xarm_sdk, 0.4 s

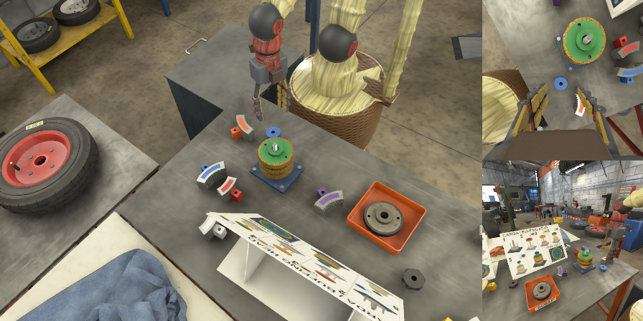R 393 -7 145, 7 4 -100, 92 -38 5, 68. Camera 961 457 935, -38 -44 -81, -62 77 -12
arm.set_servo_cartesian([393.3, -6.9, 145.2, 177.4, -3.8, 67.7])
arm.set_gripper_position(438)

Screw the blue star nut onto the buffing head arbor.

arm.set_servo_cartesian([391.2, -8.7, 92.7, 179.1, -0.2, 80.8])
